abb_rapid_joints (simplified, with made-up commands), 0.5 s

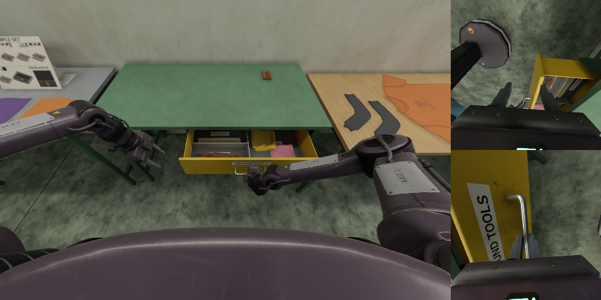R joints 68 34 -127 99 -14 -53 41, 461 -130 765, 59 0 -81, -81 -1 -59, 12. L joints 97 69 -117 100 -56 20 32, 451 283 941, 0 -42 -91, 100 0 0, 59. Torso joints 798. Base. Head 0 56. Camera 125 1 1497, 56 0 -83, 0 -100 0
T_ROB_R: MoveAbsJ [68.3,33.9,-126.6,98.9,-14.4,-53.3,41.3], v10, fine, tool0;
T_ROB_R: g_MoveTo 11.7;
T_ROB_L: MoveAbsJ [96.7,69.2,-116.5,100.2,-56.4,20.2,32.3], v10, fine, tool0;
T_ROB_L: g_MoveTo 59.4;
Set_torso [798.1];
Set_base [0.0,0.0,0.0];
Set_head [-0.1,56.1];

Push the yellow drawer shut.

T_ROB_R: MoveAbsJ [68.1,33.3,-125.6,96.9,-14.9,-52.1,41.2], v30, fine, tool0;
T_ROB_R: g_MoveTo 3.8;
T_ROB_L: MoveAbsJ [96.7,69.1,-116.5,100.1,-56.4,20.2,32.3], v10, fine, tool0;
Set_base [0.1,0.0,0.0];
